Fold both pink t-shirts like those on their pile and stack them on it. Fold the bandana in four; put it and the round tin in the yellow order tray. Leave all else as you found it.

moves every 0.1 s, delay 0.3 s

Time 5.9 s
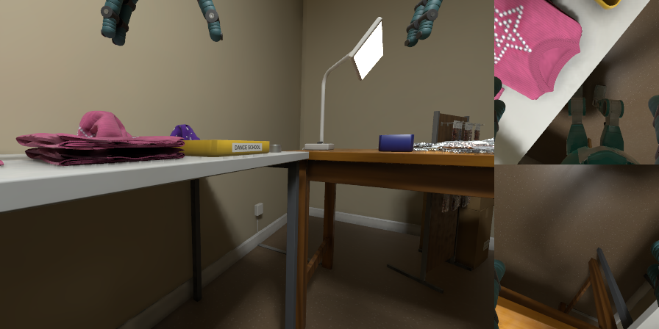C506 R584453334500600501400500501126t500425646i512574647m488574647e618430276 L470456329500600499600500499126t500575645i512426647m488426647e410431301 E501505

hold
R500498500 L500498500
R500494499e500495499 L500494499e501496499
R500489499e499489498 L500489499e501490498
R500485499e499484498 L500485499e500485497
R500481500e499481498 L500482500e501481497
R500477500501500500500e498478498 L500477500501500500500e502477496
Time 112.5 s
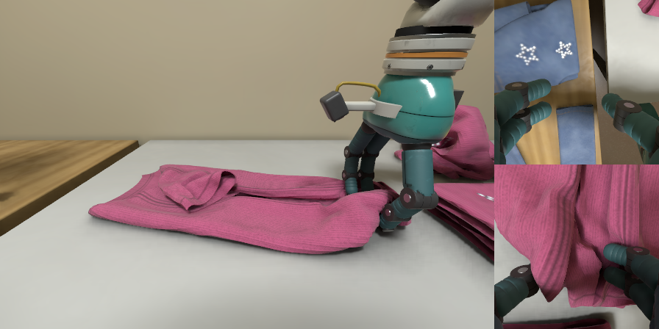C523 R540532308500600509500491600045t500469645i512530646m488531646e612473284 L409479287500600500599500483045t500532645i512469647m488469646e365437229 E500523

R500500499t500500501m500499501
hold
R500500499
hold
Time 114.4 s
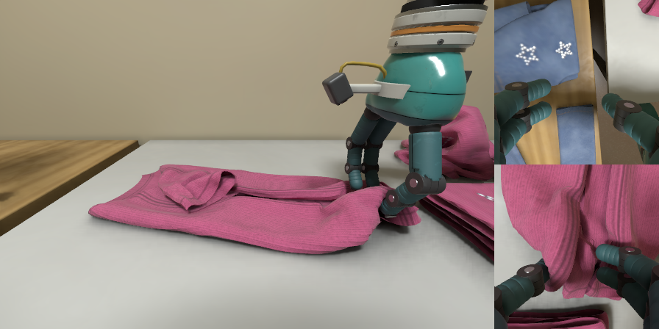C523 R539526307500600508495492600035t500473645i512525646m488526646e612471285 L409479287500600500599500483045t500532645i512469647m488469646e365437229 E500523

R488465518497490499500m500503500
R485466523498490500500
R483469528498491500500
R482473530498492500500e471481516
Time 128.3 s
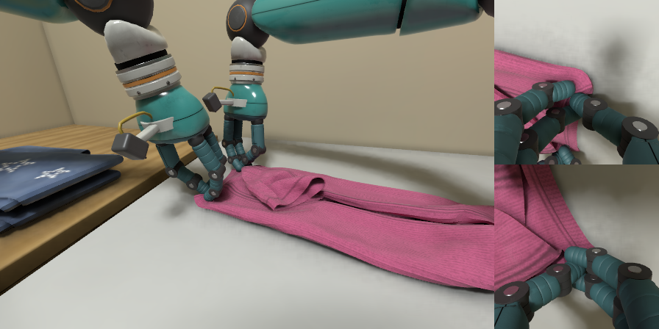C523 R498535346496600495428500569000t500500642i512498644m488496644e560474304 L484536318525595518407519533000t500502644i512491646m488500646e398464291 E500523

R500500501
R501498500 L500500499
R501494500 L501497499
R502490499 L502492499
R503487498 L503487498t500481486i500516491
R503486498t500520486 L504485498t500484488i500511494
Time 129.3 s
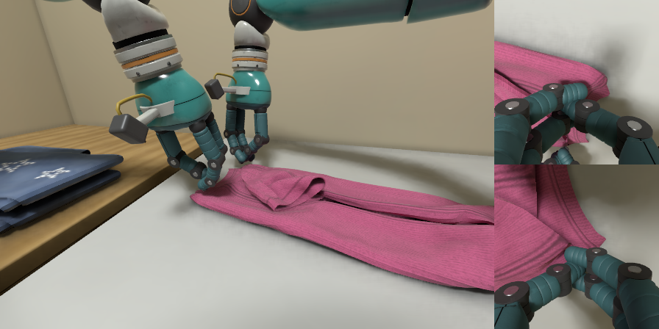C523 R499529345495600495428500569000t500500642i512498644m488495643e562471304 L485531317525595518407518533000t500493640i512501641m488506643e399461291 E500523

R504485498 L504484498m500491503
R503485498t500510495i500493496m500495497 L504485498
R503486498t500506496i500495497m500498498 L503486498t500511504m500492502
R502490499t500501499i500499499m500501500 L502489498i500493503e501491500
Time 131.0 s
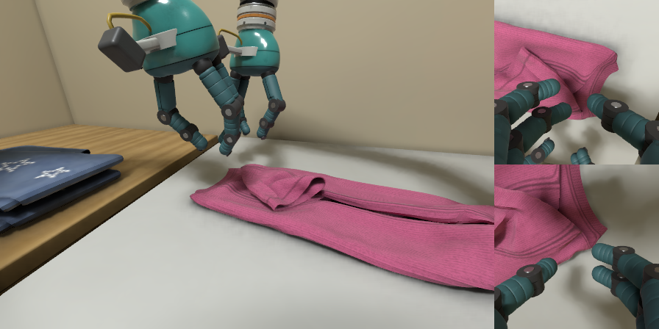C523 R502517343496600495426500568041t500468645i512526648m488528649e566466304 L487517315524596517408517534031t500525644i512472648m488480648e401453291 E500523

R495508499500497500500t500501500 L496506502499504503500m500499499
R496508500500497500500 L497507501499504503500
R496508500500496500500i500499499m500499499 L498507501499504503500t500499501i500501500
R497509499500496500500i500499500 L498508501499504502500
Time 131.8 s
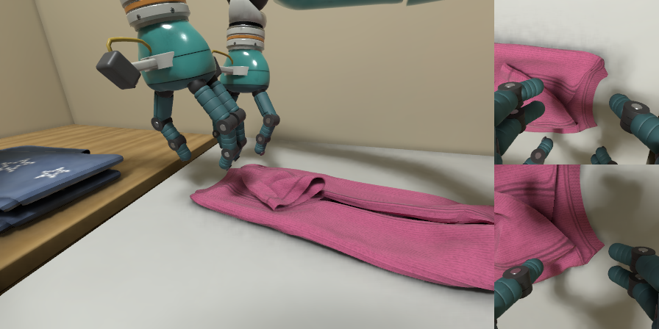C523 R498524343496600495420500560058t500461645i512536647m488537647e562469304 L485522316519598512411512544058t500538645i512463647m488463647e402455292 E500523

R500509500 L500510500
R500509500 L500512500
R500509500 L500513500
R500508500 L500512500
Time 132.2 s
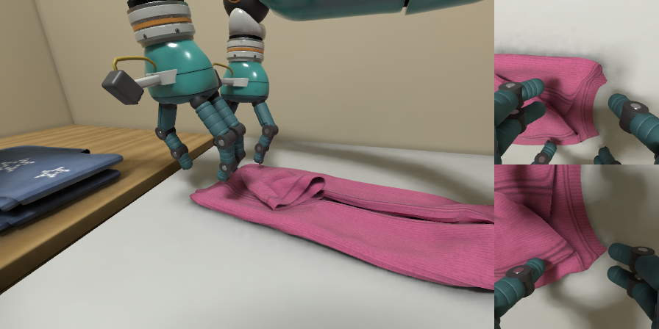C523 R498527343496600495420500560056t500463646i512536647m488536647e562470304 L484526316516598510413509548056t500537645i512464647m488464647e404457294 E500523

R500507500 L500510500
R500506500 L500509500
R500504500 L500507500
Le501498500
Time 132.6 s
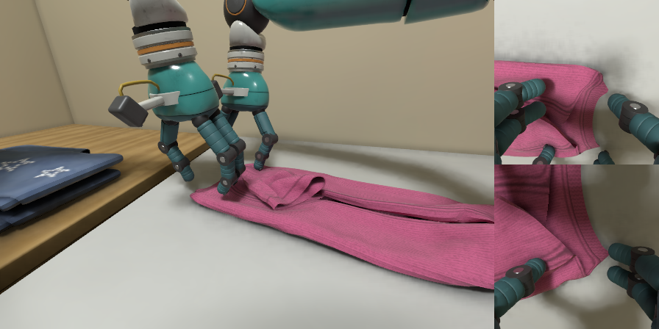C523 R498531343496600495420500560056t500463646i512536647m488536647e562472304 L484531316516598510413509548056t500537645i512464646m488464647e404460294 E500523

hold
hold
hold
hold
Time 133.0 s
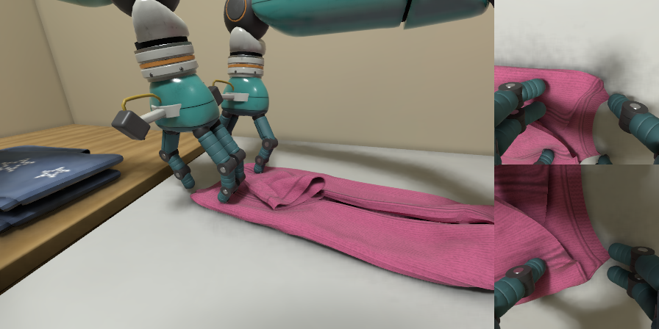C523 R498533343496600495420500560056t500463646i512536647m488536647e562473304 L484533316516598510413509548056t500537645i512464646m488464647e404461294 E500523

R500500500 L500500500
R500502500 L500502500
R500504500 L500503500
R500504499 L500504501
R500504499 L501504501
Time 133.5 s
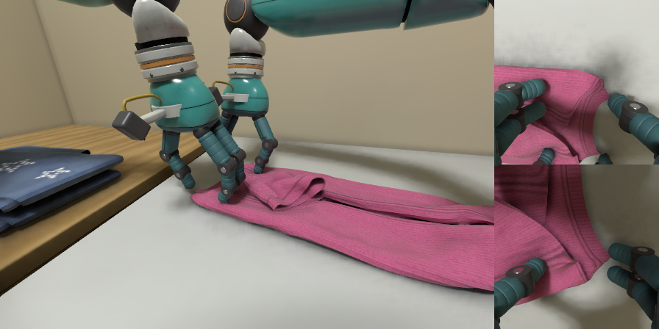C523 R498533343496600495420500560056t500463646i512536647m488536647e562473304 L485533316516598510413509548056t500537645i512464646m488464647e404461294 E500523

R500504500 L501503500
R500504500 L500503500
R500504500 L500504501
L501504501
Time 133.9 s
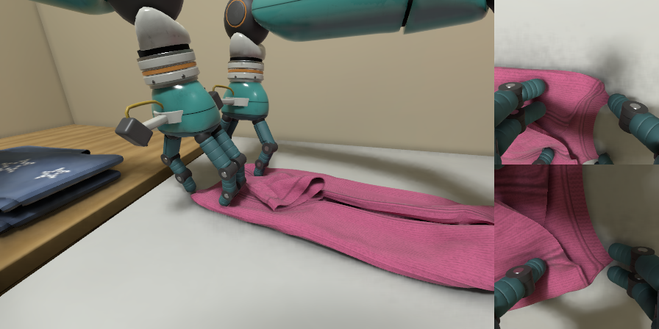C523 R498535343496600494420500560056t500463645i512536647m488536647e562474303 L485535317516598510413509548056t500537645i512464646m488464647e405462294 E500523

L501504501
R500504500m500501500 L500504500500501500500
L500504500
Li500500501
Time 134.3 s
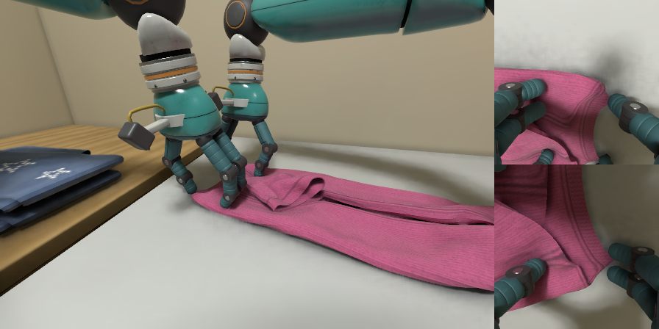C523 R498535343497600495420500560056t500463645i512536647m488536647e561474304 L485536317516598511413509548056t500537645i512464646m488464647e405462294 E500523

Lt500500501
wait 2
Rt500505500i500495499m500495500 Lt500495500i500505500m500505500
R501504500 L501504500499500499500
R501504499i500495500 L502504500499500498500i500505500m500505500
R502504499t500505500i500496500m500495500 L502504499498501497500t500495500i500506500m500505500
Ri500496500m500495500 Li500505500m500505500
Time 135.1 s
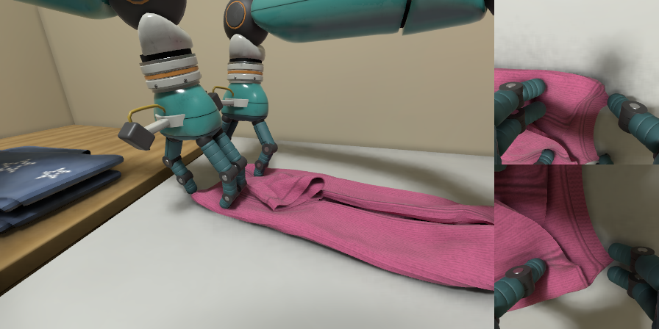C523 R498535343497600495420501560055t500463645i512536647m488536646e561474304 L485536317516598511413508548055t500537645i512465647m488465647e405462295 E500523

R501504499t500505500i500495500 L501504499498501498500t500495500i500506500m500505500
R502504499i500495500m500495500 L502504498498501497500t500495500i500506500m500505500
R502505499t500504500i500496500m500495500 L502505498498500497500i500506500m500505500
Rt500504500i500496500 L502505498498500497500t500495500i500506500m500505500
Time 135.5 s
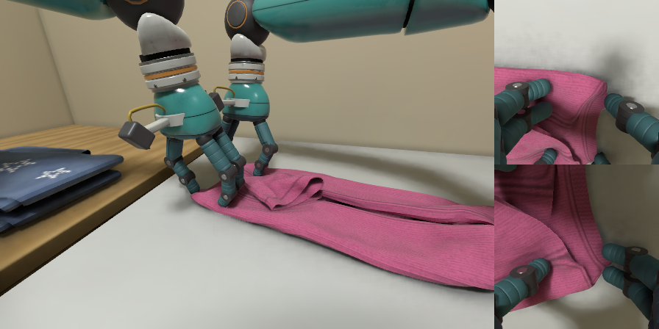C523 R499535342497600495420501560046t500467645i512530646m488531646e562474304 L485536317518598510413511549046t500533645i512470647m488471647e405463294 E500523

R502504499t500504500i500496500m500496500 L502505498498501497500i500506499m500505500
Ri500496500m500496500 L502504498498501497500i500506499m500505500
R501505500t500504500i500496500m500496500 L502504498497500497500t500496500i500506499m500505500
R502505499i500496500m500496500 L502504498497500497500t500496500i500505500m500505500
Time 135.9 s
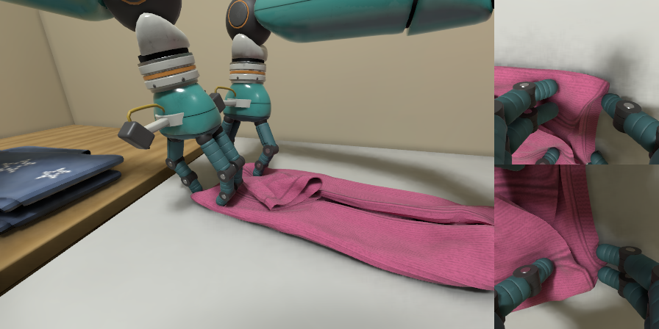C523 R499535342497600495420501560038t500470645i512525646m488526646e563474304 L486536317520598509414513549037t500531645i512476647m488477647e404463294 E500523

R502504499i500496500m500496500 L502505498498501497500i500504500m500505500
Rt500504500i500496500m500496500 L502504498498501497500t500496500i500504500m500505500
R501504500i500496500m500496500 L502504498i500505500m500505500
R502505499500500501500t500503501i500496500m500496500 L502505498498500498500t500497501m500505500
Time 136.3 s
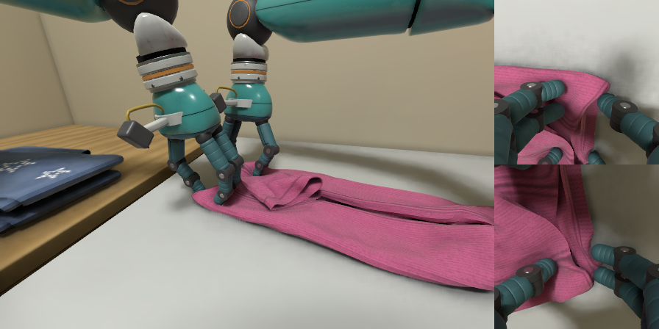C523 R500535341497600494420501560031t500473645i512520646m488522646e564474304 L486535316523597507415517549028t500527645i512482646m488482647e403464293 E500523

R502505499t500503501i500495500m500496500 L502504498498500497500t500497501i500505500m500505500
R502504499t500503501i500495500m500496500 L502505498498501497500t500497501i500505500m500505500
Rt500504500i500495500m500496500 L502505498498501497500t500496501i500505500m500505500
R501505500t500504500i500495500m500496500 Lt500497501i500505500m500505500
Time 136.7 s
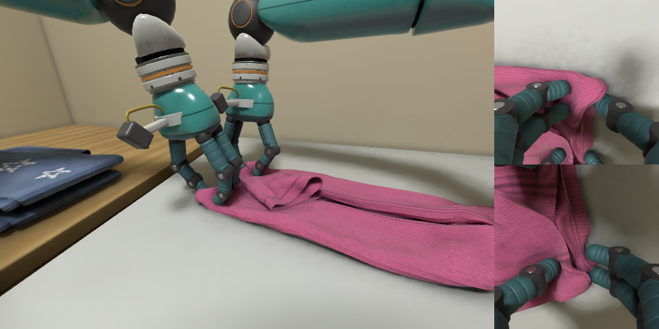C523 R500535341497600494420501560024t500476645i512516646m488518646e565475303 L487535316526596506415520549019t500523645i512486647m488488647e402465293 E500523

R501505500t500499500i500495500m500496500 L501504499t500497501i500506500m500506500
Ri500495500m500495500 Lt500496501i500506500m500506500
Ri500495500m500495500 Lt500496500i500507499m500506499
Ri500494500m500495500 Lt500495500i500508499
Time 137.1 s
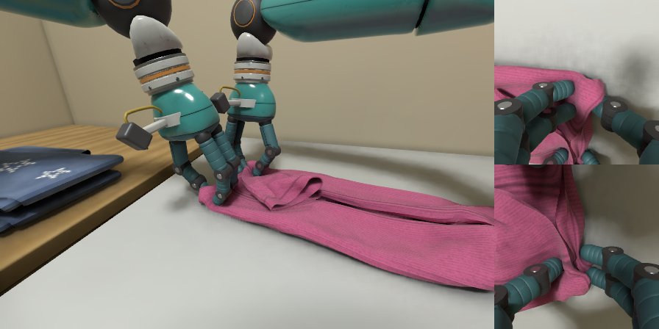C523 R501535341496600494420501560016t500480645i512511647m488514646e565475303 L488535316529596504416523550009t500518645i512490647m488493647e401465292 E500523

Rt500498501i500494500m500495500 Lt500494500i500503499
Ri500494499m500495500 Lt500490496i500510495m500509496
Rm500495500 L499505500499500500500t500479490i500519490m500518491
Rm500494500 Lt500470482i500527485m500525485
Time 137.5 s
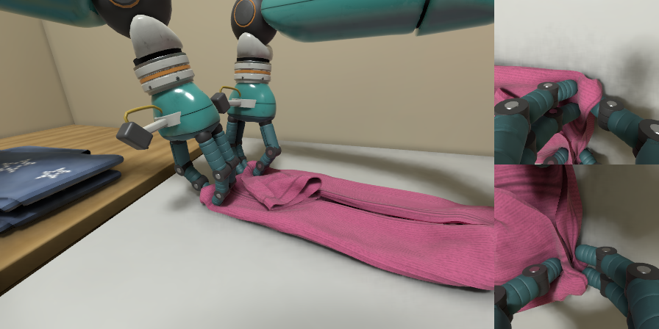C523 R501535341496600494420500560013t500479645i512506647m488510647e566475303 L488535315529596504416523550004t500516646i512493648m488497647e401465292 E500523

Rm500494500 L499504500m500525485
Rt500502500i500496499m500497499
Rt500514495i500487494m500489494
Rt500525489i500480489m500482489
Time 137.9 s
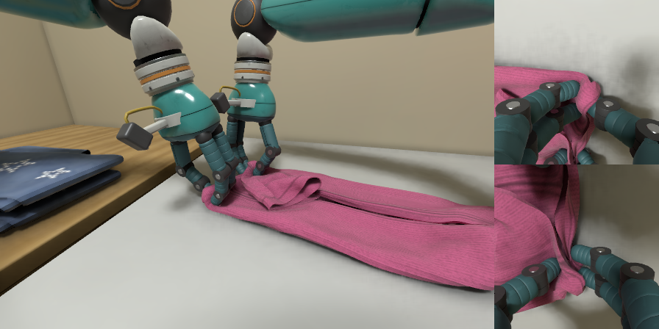C523 R501535341496600495420500560009t500478645i512503647m488505647e566475303 L488535315530595503417524550000t500513645i512496647m488499647e401465292 E500523

Rt500529486i500477486m500479487
Rt500527487i500479487
hold
hold
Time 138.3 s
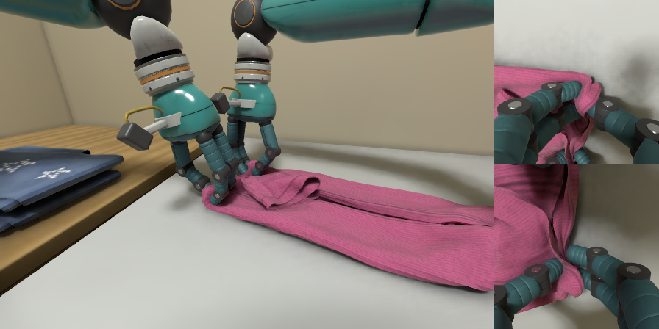C523 R501535340496600494420500560002t500481644i512499646m488501645e566475303 L488535315530595503417524550000t500513645i512497646m488499647e401466292 E500523

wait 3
R501503501 L499503500
R501502501499500499500 L499502499501500501500
R501501501498500499500 L499500499502499502500
R501499501498500499500 L499499499503499502500
R501497502497499498500 L500498498503499502500
R501496502497499498500 L500497499504499502500
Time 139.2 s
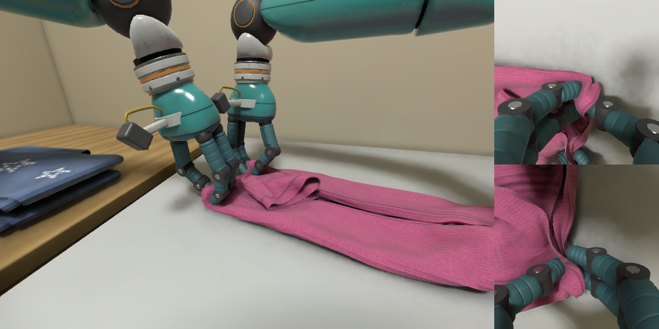C523 R501535340497600493420501560001t500482644i512499646m488501645e565475303 L488535315529596504416523550000t500513645i512497646m488499647e401465292 E500523

R501495502498500498500 L501496499504499502500t500474485i500521488m500522487
R501495501498500498500 L501496498503499502500t500479489i500517491m500518490
R501495501497500499500 L500496498503498503500t500485493i500512494m500513493
R501496501497499499500m500480488 L500496498504498502500t500487494i500511495m500512494
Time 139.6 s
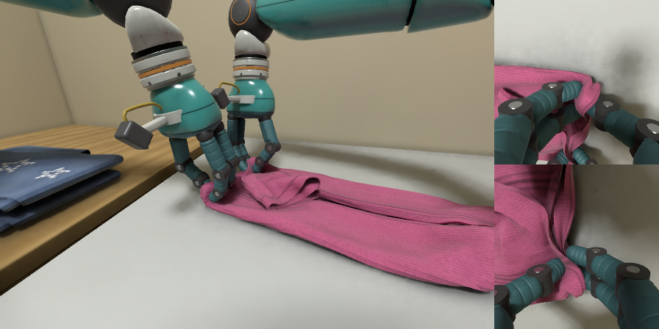C523 R501533341499599489420506559000t500483644i512499646m488501645e563474303 L488534315526596510415518549000t500513645i512498646m488499647e402464293 E500523

R501496502497499498500 L501496499504499502500
R501497501498500498500 L500496499503499502500t500485493i500512494m500514493
R501497501498500499500 L500497498t500486494i500511495m500513494
L500499499501500501500t500483492i500514493m500515492
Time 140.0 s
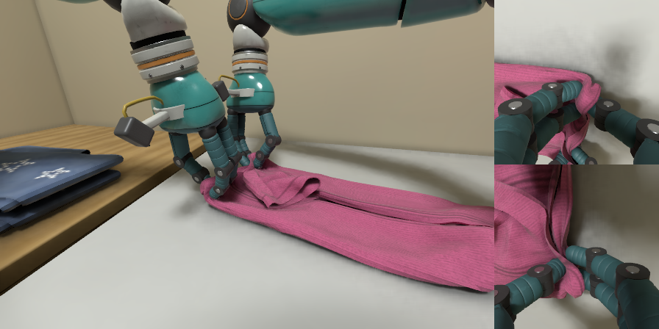C523 R502531341501599485419510558000t500483643i512498646m488501645e560472304 L488532314523596516413512548000t500513645i512497647m488498647e403462293 E500523

R500499501 L500499500501500501500t500480491i500516492m500517491
R500500500500500499500 L500500499t500478488i500518490m500520489
Lt500475487i500520489m500522488
Lt500473484i500522487m500523486
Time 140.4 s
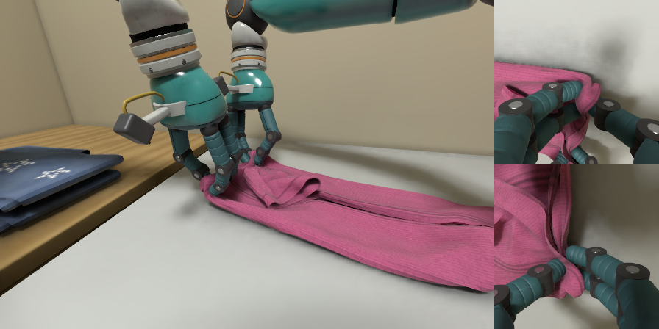C523 R502530341502599483420512558000t500483643i512498646m488501645e558472304 L488531314521596518413509548000t500513645i512498646m488498647e404461294 E500523

R501499501 L499499500t500471483i500523486m500524485
R501492501e498501498 L499493500e498507497
R501481502501500500500e495497493 L499483501501500500500e497510493
R500473502502500500500e492490489 L499474501502499500500e499506489
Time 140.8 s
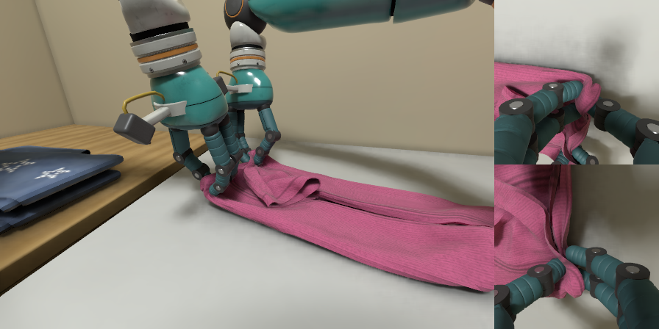C523 R502530341503598483420513558000t500483643i512498646m488501645e558471304 L489531314520596519413509548000t500513645i512498646m488499647e404461294 E500523

R500468501502500500500e489484487 L499469500e501500487
R501473500e487482486 L499474499e502497486
R500477501e484479484 L500478499500500500500e503494485
R500483500e481479482 L499483499e504494484
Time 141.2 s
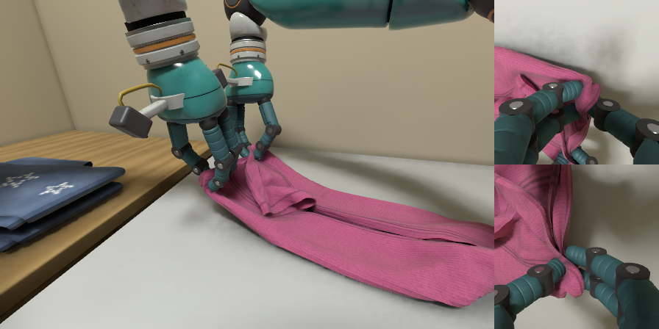C523 R502527341503599485420511559000t500483643i512498646m488501645e556477300 L488529314520596521413508548000t500513645i512498646m488499647e403471290 E500523

R500488500e476479479 L499488499499500500500e505496482
R500497499499499500500e467479476 L499497498497500500500e506500481
R500508498498499500500e475492484 L499507497e505509487
R501510498 L499509498498500500500e502511496
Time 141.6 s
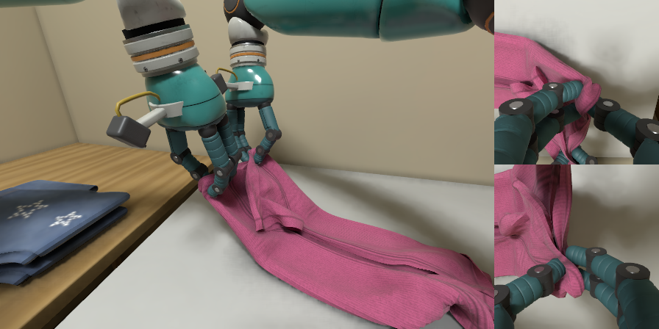C523 R502530340503599485420511559000t500483643i512498646m488501645e549480293 L489531313520595522413508548000t500513645i512498646m488499647e405480283 E500523

hold
hold
R500493502
hold
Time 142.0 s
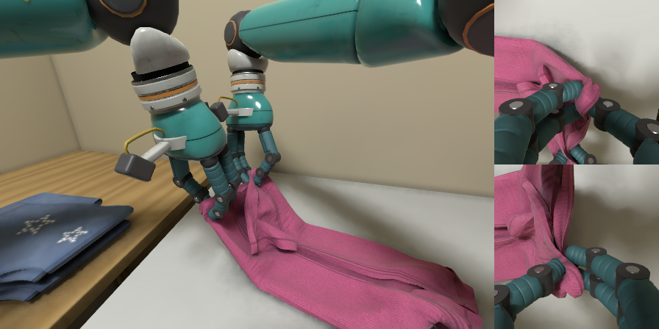C523 R502539338503598482419513558000t500483644i512498646m488501645e540482285 L488539312520596518413509548000t500513645i512498646m488499647e407488277 E500523

hold
hold
hold
R502492500500501501500 L503496499501499500500
